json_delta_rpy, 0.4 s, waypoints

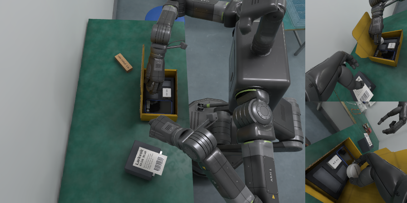R 414 54 875, 24 6 -97, -23 97 0, 46, tips 16 21 126, 22 83 126, 3 82 127, -9 40 66, -21 39 60. L 352 302 988, 11 -8 -99, -83 55 -13, 46, tips 15 -6 124, 21 -67 125, 4 -66 125, -10 -40 66, -22 -39 60. Base. Camera 368 593 1818, 4 -43 -90, -99 -14 3

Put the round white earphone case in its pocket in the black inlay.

{"right": {"position": {"x": 0.5, "y": 0.1, "z": -11.6}, "rotation": {"roll": 0.1, "pitch": 0.5, "yaw": 0.0}, "grip": 0.33, "thumb": {"thumb_x": 0.7, "thumb_y": 11.7, "thumb_z": -1.7}, "index": {"index_x": -0.4, "index_y": -6.5, "index_z": -0.2}, "middle": {"middle_x": 0.7, "middle_y": -4.4, "middle_z": -0.4}, "ring": {"ring_x": 0.0, "ring_y": 0.0, "ring_z": 0.1}, "little": {"little_x": 0.2, "little_y": 0.0, "little_z": 0.2}}, "left": {"position": {"x": 0.1, "y": 0.4, "z": -0.1}, "thumb": {"thumb_x": 0.1, "thumb_y": 0.2, "thumb_z": 0.0}, "index": {"index_x": 0.7, "index_y": -0.3, "index_z": 0.1}, "middle": {"middle_x": 0.0, "middle_y": -0.3, "middle_z": -0.8}, "ring": {"ring_x": -0.1, "ring_y": -0.8, "ring_z": -0.4}, "little": {"little_x": 0.6, "little_y": 0.4, "little_z": 0.4}}, "base": {"forward": -0.1, "left": 0.0, "turn_left": 0.0}}
